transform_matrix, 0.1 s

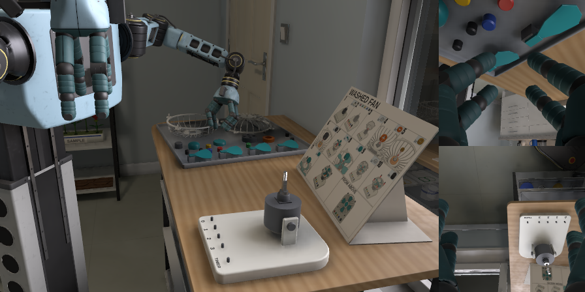R 344 -284 371, 0 0 -100, -55 84 0, 112, tips 19 -66 131, 19 66 131, -19 66 131, -19 -66 131. L 255 465 108, -7 -49 -87, 99 -13 0, 28, tips 19 22 132, 19 -22 131, -19 -22 131, -19 22 131. Base. Camera 673 -687 483, -32 88 -34, 94 34 1
right matrix: -0.836 -0.549 -0.002 0.344 -0.549 0.836 0.003 -0.284 0.000 0.003 -1.000 0.371; gripper: 0.112; thumb: 0.019 -0.066 0.131; index: 0.019 0.066 0.131; middle: -0.019 0.066 0.131; ring: -0.019 -0.066 0.131
left matrix: 0.112 0.991 -0.067 0.255 0.861 -0.131 -0.492 0.465 -0.496 -0.003 -0.868 0.108; gripper: 0.028; thumb: 0.019 0.022 0.132; index: 0.019 -0.022 0.131; middle: -0.019 -0.022 0.131; ring: -0.019 0.022 0.131
base: 0.000 0.000 0.000

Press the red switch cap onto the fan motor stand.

right matrix: -0.821 -0.571 -0.003 0.344 -0.571 0.821 0.002 -0.289 0.001 0.003 -1.000 0.370
left matrix: 0.089 0.994 -0.056 0.249 0.862 -0.105 -0.496 0.473 -0.499 -0.005 -0.867 0.097; gripper: 0.027
